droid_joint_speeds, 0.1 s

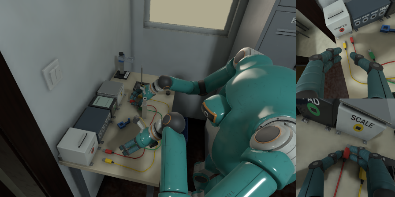R joints 30 25 -23 113 7 -84 103, 540 -180 21, 71 -1 -71, 28 -92 29, 18, tips 0 -18 145, 12 18 147, -12 18 147. L joints 51 59 -43 137 -144 96 -40, 453 196 126, 67 2 -74, -29 -91 -28, 20, tips 0 19 146, 12 -18 147, -12 -18 147. Torso joints 484. Base. Camera 300 605 745, 15 -74 -65, -97 -23 4

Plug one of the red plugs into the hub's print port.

[0.00, 0.00, 0.00, 0.00, 0.00, 0.00, 0.00, 0.84, 0.000, 0.000, 0.000, 0.000, 0.000, 0.000, 0.000, 0.000, 0.000, 0.00, 0.00, 0.00, 0.00, 0.00, 0.00, 0.00, 0.84, 0.000, 0.000, 0.000, 0.000, 0.000, 0.000, 0.000, 0.000, 0.000, 0.000, 0.000, 0.000, 0.00]
